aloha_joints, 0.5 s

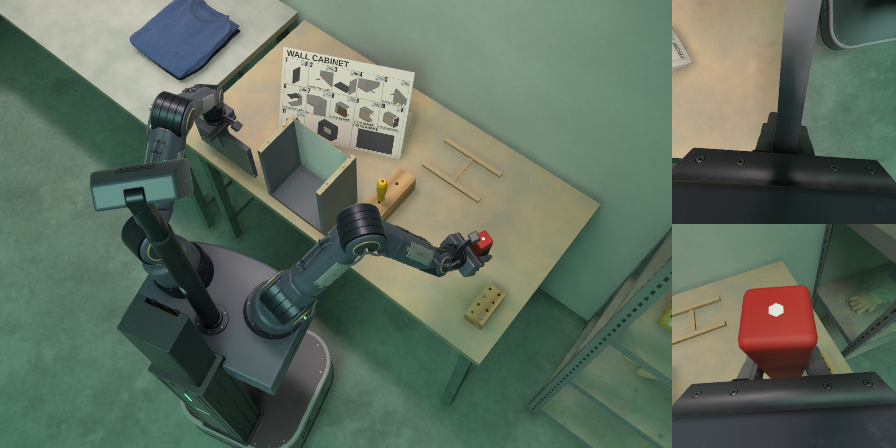R joints 20 22 -36 111 -48 -20 -146, 429 -591 223, 64 -43 -64, -56 -83 0, 42. L joints -20 48 -41 92 14 45 56, 509 271 140, 1 0 -100, -97 26 -1, 16. Torso joints 571. Base. Camera -403 -620 1924, 39 22 -89, 42 -91 -4
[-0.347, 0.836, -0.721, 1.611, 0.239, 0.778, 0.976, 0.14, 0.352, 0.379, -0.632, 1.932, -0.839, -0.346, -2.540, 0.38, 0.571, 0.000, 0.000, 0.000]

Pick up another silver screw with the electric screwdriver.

[-0.348, 0.834, -0.722, 1.611, 0.238, 0.780, 0.977, 0.00, 0.236, 0.534, -0.878, 1.883, -0.422, -0.336, -2.586, 0.29, 0.571, 0.000, 0.000, 0.000]
